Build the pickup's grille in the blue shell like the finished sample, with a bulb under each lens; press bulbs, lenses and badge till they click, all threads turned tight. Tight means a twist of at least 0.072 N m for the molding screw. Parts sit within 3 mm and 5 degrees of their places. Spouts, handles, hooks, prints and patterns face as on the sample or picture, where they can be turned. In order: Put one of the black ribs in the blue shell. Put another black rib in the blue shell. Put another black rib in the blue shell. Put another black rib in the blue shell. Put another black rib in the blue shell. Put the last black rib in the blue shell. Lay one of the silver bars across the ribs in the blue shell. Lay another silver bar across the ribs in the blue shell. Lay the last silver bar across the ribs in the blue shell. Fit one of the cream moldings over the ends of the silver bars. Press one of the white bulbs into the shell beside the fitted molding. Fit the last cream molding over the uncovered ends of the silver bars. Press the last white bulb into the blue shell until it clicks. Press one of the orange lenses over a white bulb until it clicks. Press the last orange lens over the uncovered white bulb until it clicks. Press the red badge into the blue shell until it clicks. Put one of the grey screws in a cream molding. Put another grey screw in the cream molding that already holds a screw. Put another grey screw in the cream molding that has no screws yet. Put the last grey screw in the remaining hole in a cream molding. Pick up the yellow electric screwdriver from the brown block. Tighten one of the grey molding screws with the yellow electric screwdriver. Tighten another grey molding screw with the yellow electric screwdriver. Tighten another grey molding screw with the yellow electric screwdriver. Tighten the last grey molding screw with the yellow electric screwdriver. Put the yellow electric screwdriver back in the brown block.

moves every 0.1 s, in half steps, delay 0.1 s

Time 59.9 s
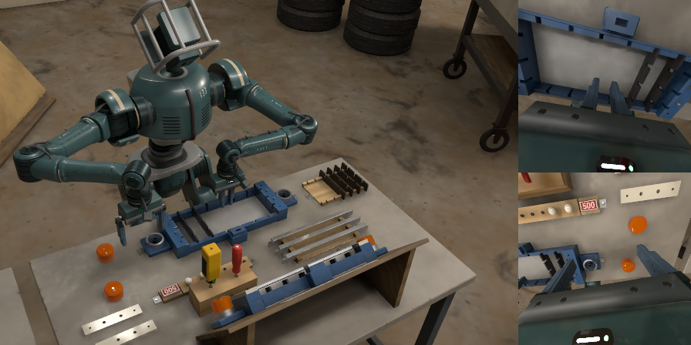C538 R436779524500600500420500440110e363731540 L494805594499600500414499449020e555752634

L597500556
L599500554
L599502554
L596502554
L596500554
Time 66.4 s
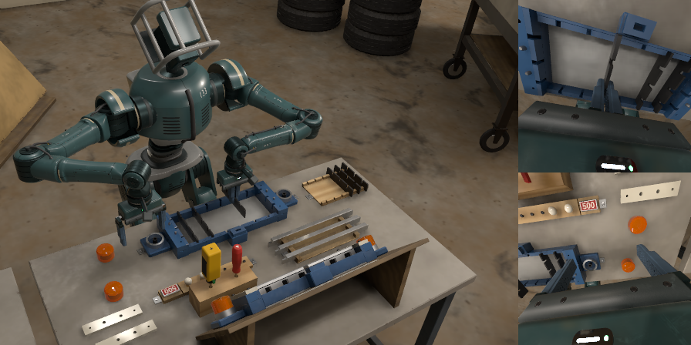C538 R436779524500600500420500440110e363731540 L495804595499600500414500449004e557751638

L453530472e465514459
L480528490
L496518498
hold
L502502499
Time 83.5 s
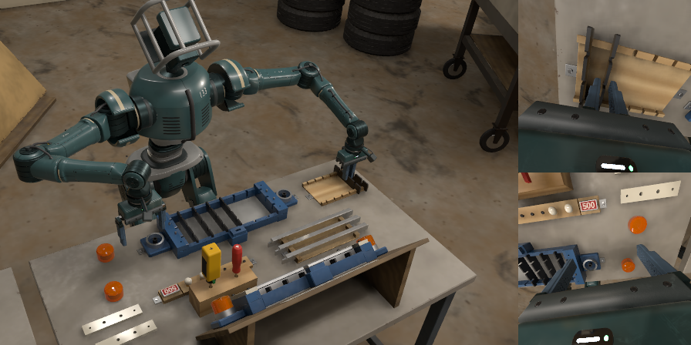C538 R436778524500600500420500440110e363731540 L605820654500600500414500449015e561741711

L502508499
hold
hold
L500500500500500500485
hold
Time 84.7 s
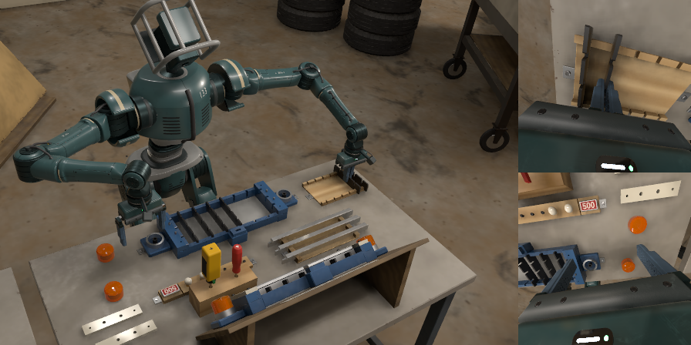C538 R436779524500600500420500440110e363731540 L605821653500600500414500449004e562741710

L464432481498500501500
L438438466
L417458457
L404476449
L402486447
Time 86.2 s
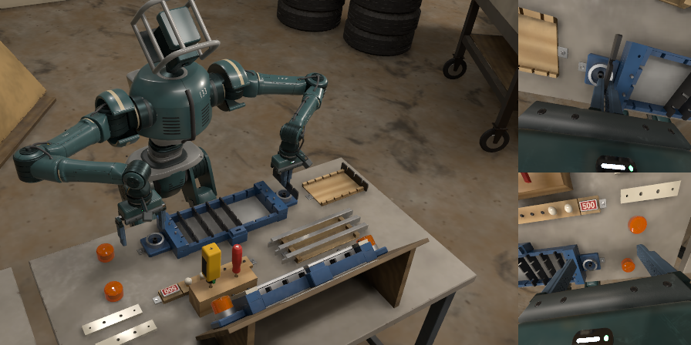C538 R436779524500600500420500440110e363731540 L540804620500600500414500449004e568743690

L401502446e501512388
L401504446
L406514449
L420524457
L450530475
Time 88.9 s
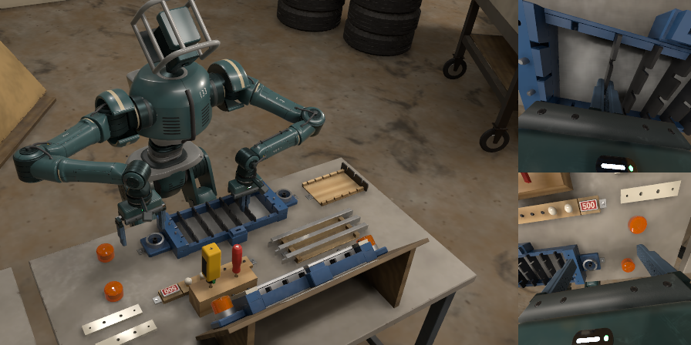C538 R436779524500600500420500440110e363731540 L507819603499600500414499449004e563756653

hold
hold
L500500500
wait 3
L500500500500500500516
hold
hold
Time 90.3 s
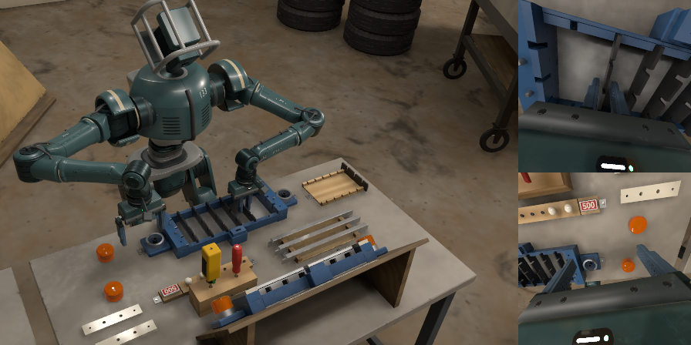C538 R436779524500600500420500440110e363731540 L507818603499600500414499449020e563756653

L533436518
L561446533
L584468545
L595484552
L596494554
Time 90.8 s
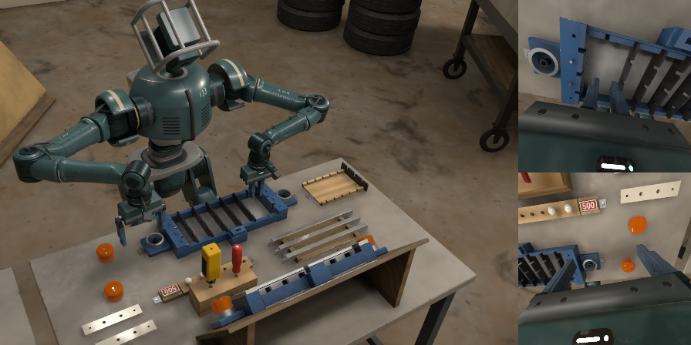C538 R436779524500600500420500440110e363731540 L521806610499600500414499449020e569747673

L598498553
L599500554
L599500554e485476592
L598500553e482476585
L598500553
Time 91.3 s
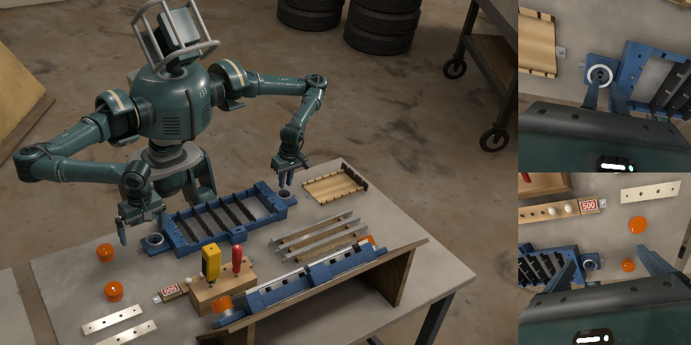C538 R436779524500600500420500440110e363731540 L547805624499600500414499449020e566742699

L596500554
L596500554
L596500554
L598500553
L598500553
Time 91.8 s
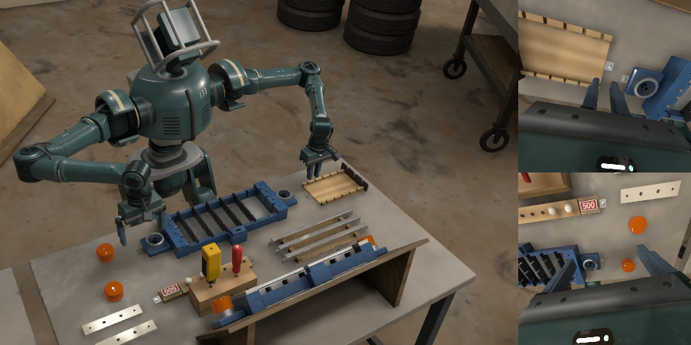C538 R436779524500600500420500440110e363731540 L573805638499600500414499449020e561739712

L596500554
L596500554
L595502552
L595506552
L587516548
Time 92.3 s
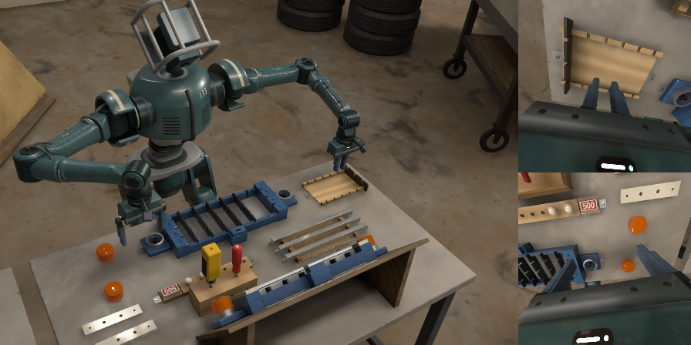C538 R436779524500600500420500440110e363731540 L597805650499600500414499449020e559739715

L574526540
L545530522
L519528509
L503516500
L500506500
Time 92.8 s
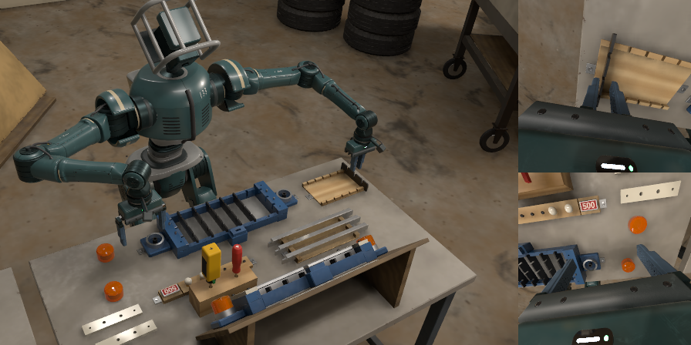C538 R436779524500600500420500440110e363731540 L612811658500600500414499449020e561740711

hold
hold
hold
L500512500
L500522500
L500534500
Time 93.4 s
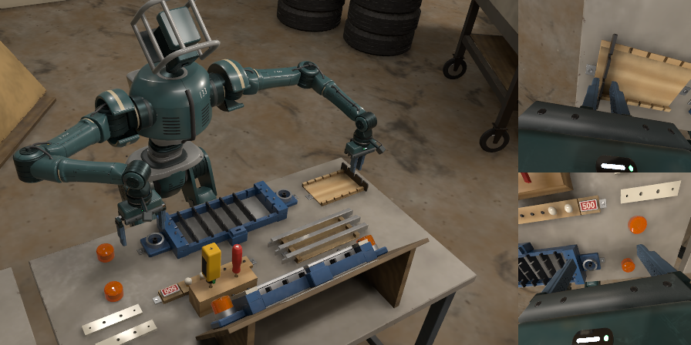C538 R436779524500600500420500440110e363731540 L612814658500600500414500449020e561741711

L500538500498500501495
L500532500e506500491
L502520499
L502508499
hold
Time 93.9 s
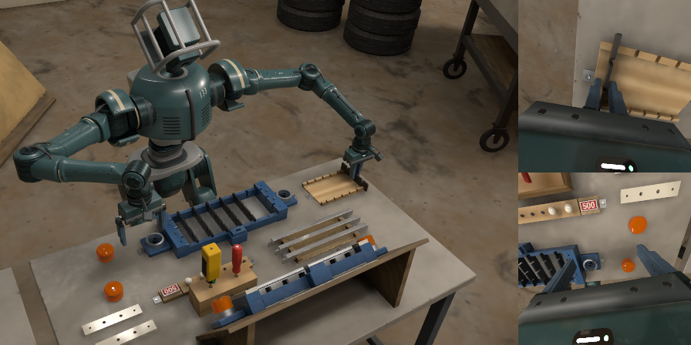C538 R436778524500600500420500440110e363731540 L613821658499600499414499449015e562742709

hold
L500500500500500500485
hold
hold
hold
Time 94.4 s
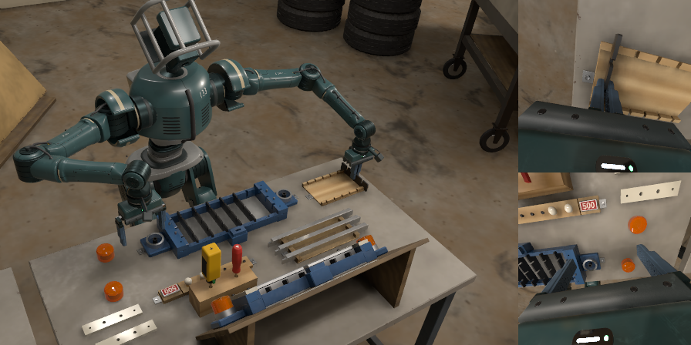C538 R436779524500600500420500440110e363731540 L613821658499600499414499449004e562742709

hold
hold
L500486500
L497470500
L485446493
L467432482
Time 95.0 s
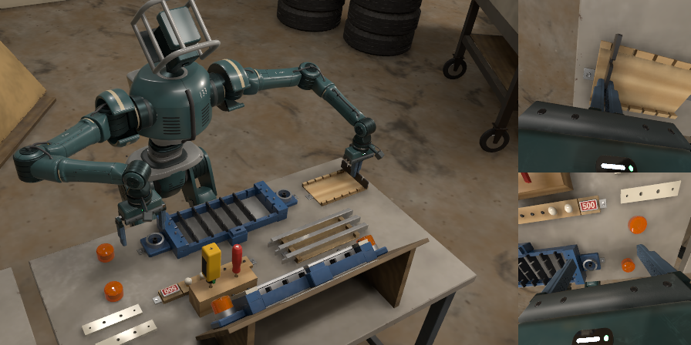C538 R436779524500600500420500440110e363731540 L611815658499600499414499449004e561740711

L443440469
L422458457
L410474451
L405484448
L404492449
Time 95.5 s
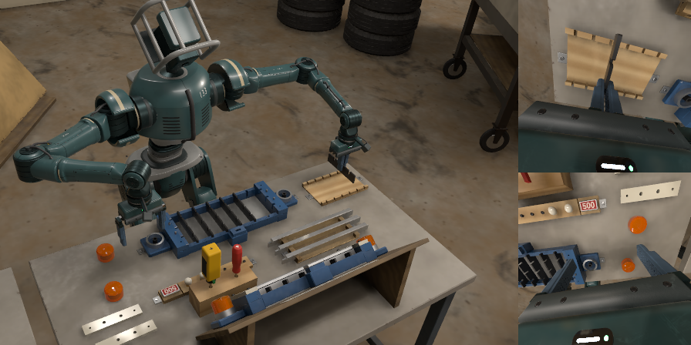C538 R436779524500600500420500440110e363731540 L594805648500600499414500449004e559738715

L404498449501500502500
L402500447
L402500447
L405500448
L405500448e522502452
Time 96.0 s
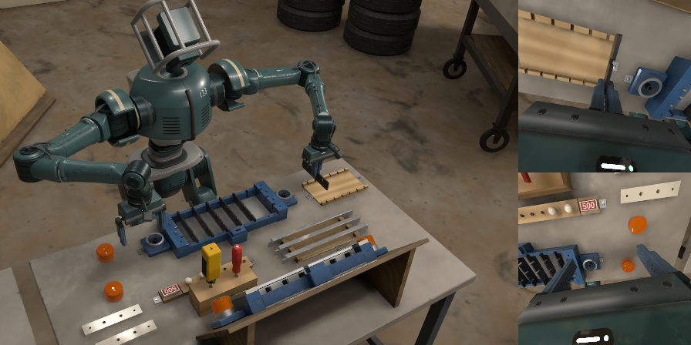C538 R436779524500600500420500440110e363731540 L565804634499600500414500449004e562740709

L404500446e523504446
L402500447
L402500450
L404500449
L405502448
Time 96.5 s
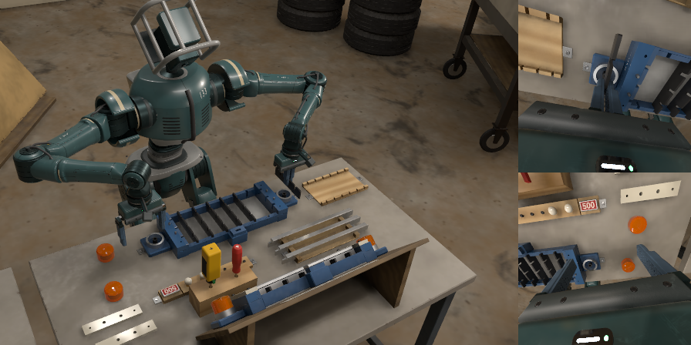C538 R436779524500600500420500440110e363731539 L539804621499600500414500449004e568743691

L405506448
L410514451
L423524459500500500500e494522410
L452530475e493516443
L480528490
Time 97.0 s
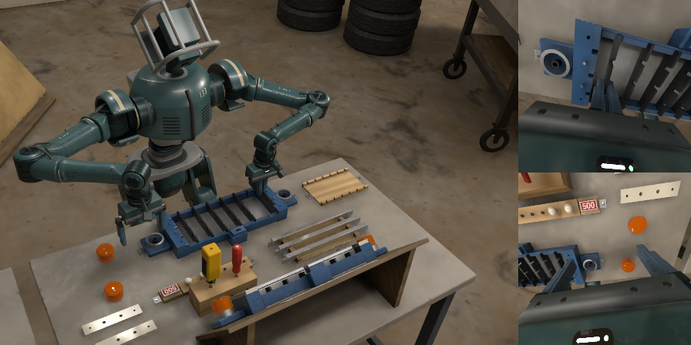C538 R436778524500600500420500440110e363731539 L519808611499600501414500449004e568748670

L496518498
hold
L500502500
hold
hold
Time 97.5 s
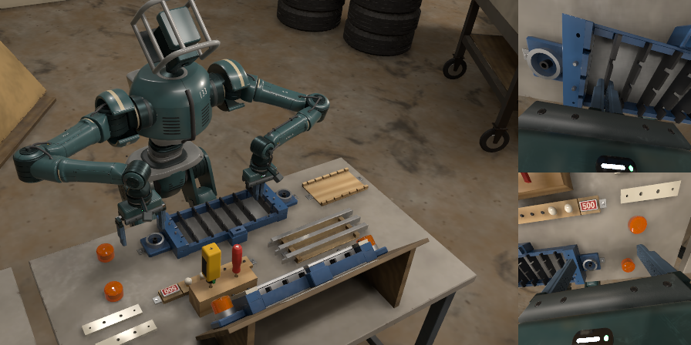C538 R436779524500600500420500440110e363731540 L518811610499600500414499449004e568750667

hold
L500502500
L500506500
L500510500
L500512500
L500512500
L500512500
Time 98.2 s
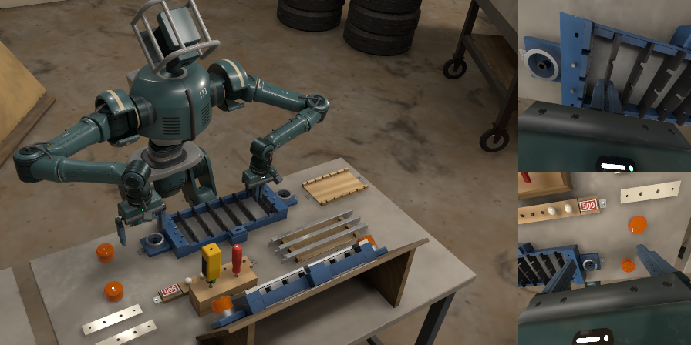C538 R436779524500600500420500440110e363731540 L518813610499600500414499449004e567751667

L500512500
L500512500
L500512500
L500512500
L500510500
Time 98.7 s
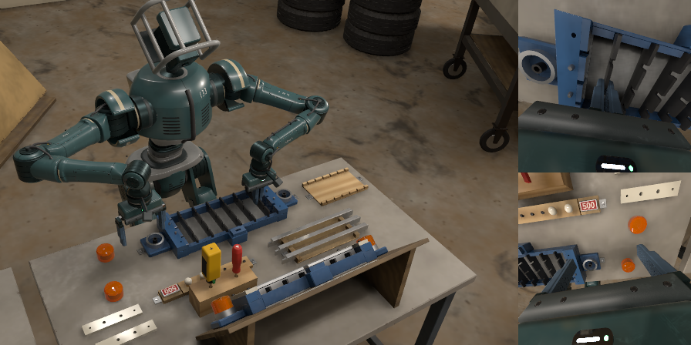C538 R436779524500600500420500440110e363731540 L518816610499600500414499449004e567753667

L500510500
L500512500
L500512500
L500510500
hold
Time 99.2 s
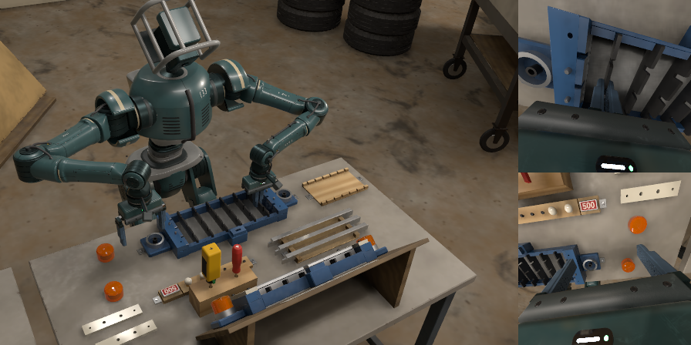C538 R436779524500600500420500440110e363731540 L518819610499600500414499449004e567754667

L501502502500500500500
hold
hold
L500502500500500500516
hold
hold
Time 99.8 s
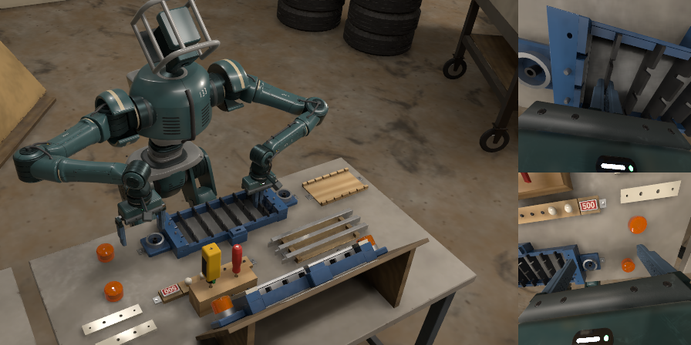C538 R436779524500600500420500440110e363731540 L518819610499600500414499449004e567754667

hold
L500500500
hold
L500494500
L500482500
